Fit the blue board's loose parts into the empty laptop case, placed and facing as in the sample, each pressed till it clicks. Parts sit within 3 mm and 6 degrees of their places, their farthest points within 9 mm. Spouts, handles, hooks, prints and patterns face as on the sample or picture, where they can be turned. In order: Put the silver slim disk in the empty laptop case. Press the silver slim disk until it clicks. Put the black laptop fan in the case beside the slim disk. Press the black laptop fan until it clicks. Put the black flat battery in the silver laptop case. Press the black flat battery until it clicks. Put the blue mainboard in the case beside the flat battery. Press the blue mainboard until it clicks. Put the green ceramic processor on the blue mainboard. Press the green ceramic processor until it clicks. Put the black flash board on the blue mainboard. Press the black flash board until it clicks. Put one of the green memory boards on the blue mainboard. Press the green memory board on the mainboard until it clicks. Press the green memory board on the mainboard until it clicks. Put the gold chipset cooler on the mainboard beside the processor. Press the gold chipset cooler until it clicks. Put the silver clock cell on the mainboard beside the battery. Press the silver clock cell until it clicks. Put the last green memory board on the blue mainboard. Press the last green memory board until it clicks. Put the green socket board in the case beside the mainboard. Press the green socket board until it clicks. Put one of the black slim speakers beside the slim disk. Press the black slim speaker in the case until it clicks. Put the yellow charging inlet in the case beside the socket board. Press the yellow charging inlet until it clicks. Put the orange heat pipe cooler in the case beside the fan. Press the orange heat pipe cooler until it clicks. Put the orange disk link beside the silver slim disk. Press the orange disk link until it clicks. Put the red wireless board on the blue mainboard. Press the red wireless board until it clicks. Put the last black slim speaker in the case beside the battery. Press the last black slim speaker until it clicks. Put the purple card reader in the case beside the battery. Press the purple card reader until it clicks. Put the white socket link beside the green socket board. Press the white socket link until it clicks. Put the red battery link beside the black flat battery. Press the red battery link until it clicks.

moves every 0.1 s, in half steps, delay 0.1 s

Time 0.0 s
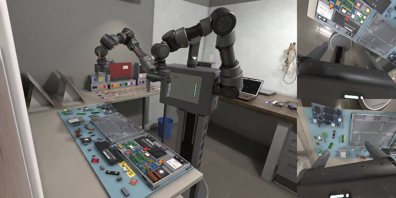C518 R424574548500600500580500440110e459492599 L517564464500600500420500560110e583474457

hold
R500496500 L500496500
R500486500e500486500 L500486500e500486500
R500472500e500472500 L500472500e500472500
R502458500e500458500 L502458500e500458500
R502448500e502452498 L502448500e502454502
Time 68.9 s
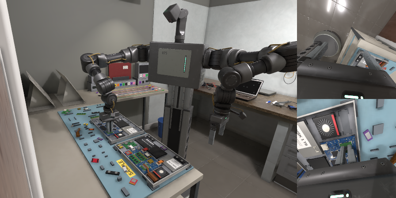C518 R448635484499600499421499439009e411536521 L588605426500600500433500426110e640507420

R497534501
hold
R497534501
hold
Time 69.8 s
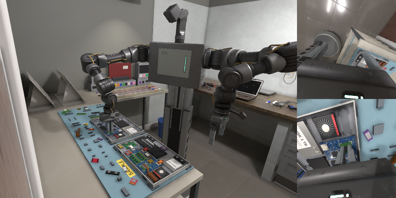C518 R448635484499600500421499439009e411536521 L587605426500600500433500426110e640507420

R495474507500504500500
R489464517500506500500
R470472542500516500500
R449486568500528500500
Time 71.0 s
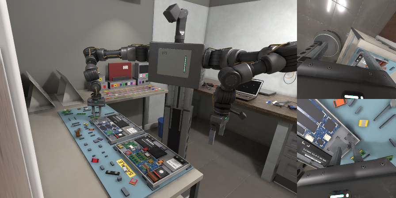C518 R415629529500600500400500500032e398528575 L587605426500600500433500426110e640507420

R412500618500550500500
R414500617500548500500
R415500615500550500500
R413500616500550500500
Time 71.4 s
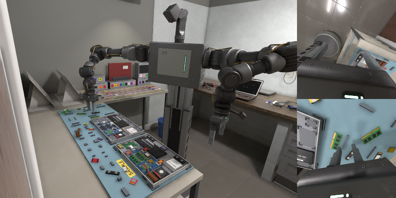C518 R397629552500600500406500534032e403525600 L587605426500600500433500426110e640507420

R414500612500548500500
R422500604502544501500
R439506583501536503500e517498528
R456510560501526503500e509504514
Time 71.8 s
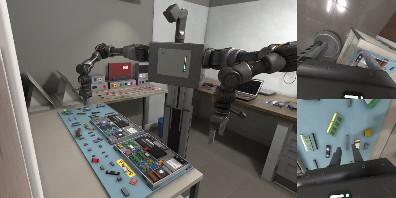C518 R381629574500600500422500563032e409522613 L587605426500600500433500426110e640507420

R477514532500514500500e503506503
R491514512
R497510501
hold
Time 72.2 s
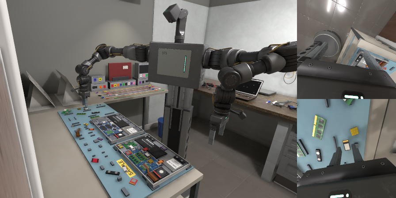C518 R377632580500600500428500570032e410523615 L587605426500600500433500426110e640507420

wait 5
R501500498
hold
hold
hold
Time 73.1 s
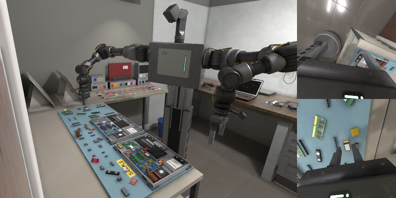C518 R377632580500600500428500569032e410523614 L587605426500600500433500426110e640507420

R502506501
R503514503
R503526503
R501534503
R500532500
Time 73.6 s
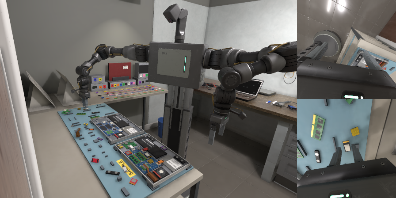C518 R377634580500600500428500569032e409524613 L587605426500600500433500426110e640507420

R500522500
hold
hold
hold
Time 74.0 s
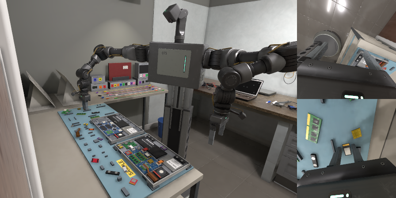C518 R377639580500600500428500569032e407525610 L587605426500600500433500426110e640507420

R499500502500500500481
hold
R500500500
hold
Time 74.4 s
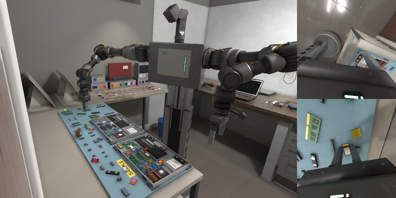C518 R377639580500600500428500569021e407525610 L587605426500600500433500426110e640507420

hold
hold
R500500500499500502490
hold
hold
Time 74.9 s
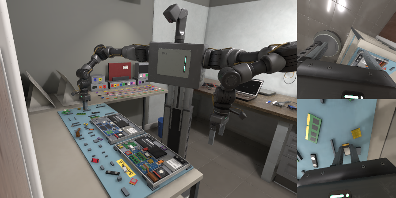C518 R377639580500600500428500569021e408525610 L587605426500600500433500426110e640507420

R502492501
R502482501
R503462497500498500500
R511448489501494498500
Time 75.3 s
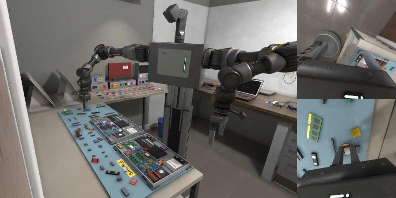C518 R377637580499600500428500569021e408524612 L587605426500600500433500426110e640507420

R532452470501484498500
R555470444500470500500
R578488417500458500500
R596496401500448500500
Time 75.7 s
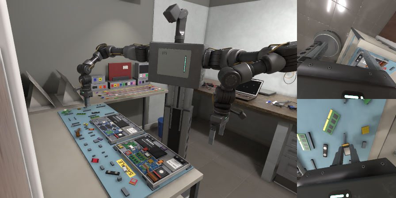C518 R385629573499600500419500558021e410522615 L587605426500600500433500426110e640507420

R604500395501444498500
R605500394501442498500
R605500394500442500500e461518403
R606500392500442500500e463518384
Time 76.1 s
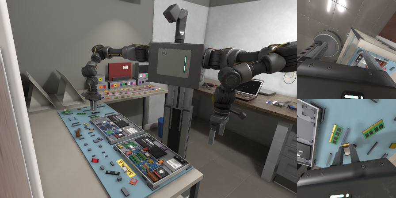C518 R405629551500600500403500523021e405525604 L587605426500600500433500426110e640507420

R606500392500444500500e466516366
R607502394501444498500
R608500392501442498500
R605500394501442498500
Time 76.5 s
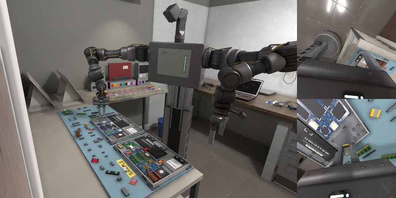C518 R427629530500600500401500483021e398529578 L587605426500600500433500426110e640507420

R602500396500444500500e517518328
R597500403498448499500
R579506422500458500500
R557516445500470500500
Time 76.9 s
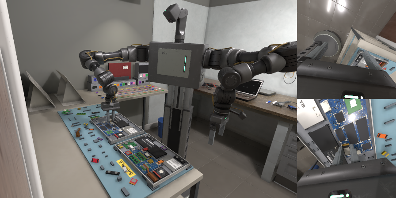C518 R446629510500600500415500448021e401533544 L587605426500600500433500426110e640507420

R529520471500484500500
R509518488
R501512498
hold
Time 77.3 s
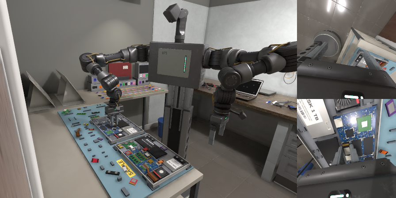C518 R452633504499600500421500439021e406536532 L587605426500600500433500426110e640507420

hold
hold
hold
R499502502
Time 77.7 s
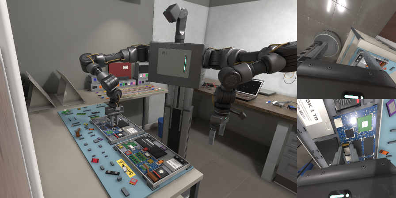C518 R452633504499600500421500439021e406537532 L587605426500600500433500426110e640507420

R499506502
R499510502
R500510500
R500506500500498500510
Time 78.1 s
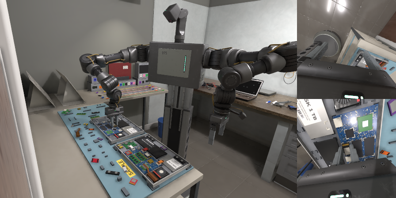C518 R452634504499600500420500439021e406538532 L587605426500600500433500426110e640507420

R500502500500498500504
hold
R502496501
R503492503
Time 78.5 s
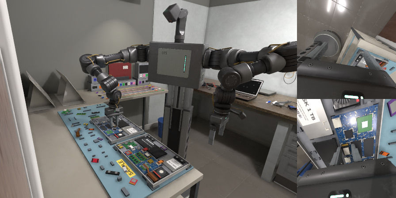C518 R452635504499600500421500439025e406538532 L587605426500600500433500426110e640507420

R502492501
hold
hold
hold
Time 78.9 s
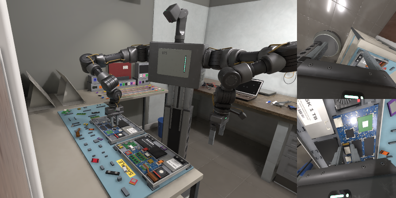C518 R452634504499600500421500439025e406538532 L587605426500600500433500426110e640507420

hold
hold
R499498504498500499482
R496498505
R495500507
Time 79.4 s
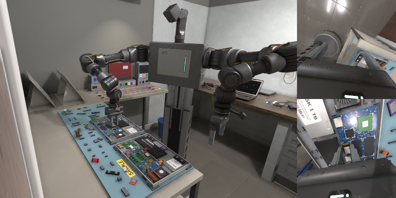C518 R452634504500600500421499439025e406538533 L587605426500600500433500426110e640507420

R496500505
R499500504
R499500502
R500502500
R500506500
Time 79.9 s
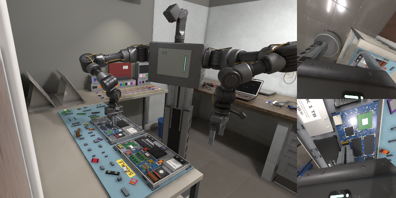C518 R451634505500600499421499439003e405538535 L587605426500600500433500426110e640507420

R500512500
R499518502
R499524502
R499532502
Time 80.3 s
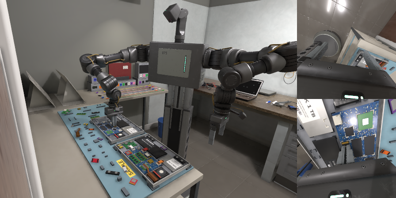C518 R451635505500600499421499439003e405538535 L587605426500600500433500426110e640507420

R499534502
hold
hold
R500518500
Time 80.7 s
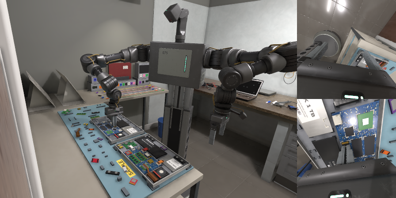C518 R451635505499600499421498439003e405539535 L588605427499600500433500426110e640507419

R500506500
R500496500
R499488502501502498537
R494474504500506500500e494476504
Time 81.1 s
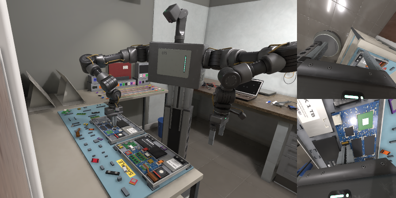C518 R451634505500600500421500439003e405539535 L587605426500600500433500426110e640507420

R485466511500514500500e485468520
R458472529500534500500e475470557
R431486548500556500500e471482594
R405498565500576500500e470480624
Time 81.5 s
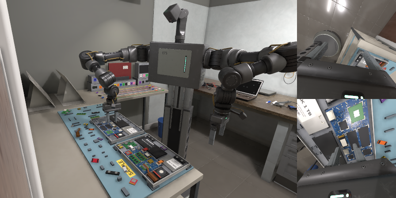C518 R446629509500600500412500452040e403534539 L588605426500600500433500426110e640507420

R390500576500590500500
R381500582500598500500
R381500582500598500500
R379500581500598500500
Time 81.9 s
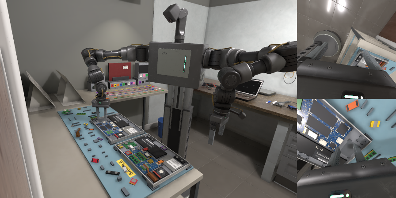C518 R424629524500600500401500513040e398530566 L587605426500600500433500426110e640507420

R382500580500598500500
R382500580500598500500
R380500579501598503500
R385500577502594501500
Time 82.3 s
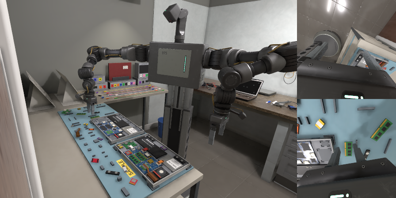C518 R400629540501600499432501573040e400527590 L587605426500600500433500426110e640507420

R394500572502588501500
R415504556499570502500
R441510539499548502500
R468514522501526503500
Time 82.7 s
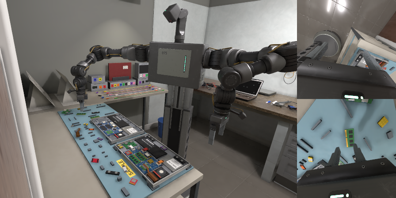C518 R380630553500600500480500598040e403526598 L587605426500600500433500426110e640507420

R488514508
R497510501500502500500
hold
R501500498
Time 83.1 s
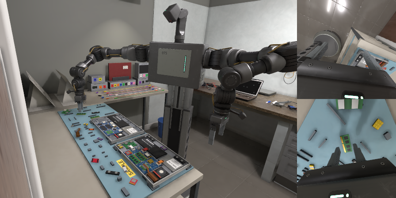C518 R377632555500600500488500599040e402526598 L587605426500600500433500426110e640507420

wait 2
R502506501
R502512501
R502526501
R502536501
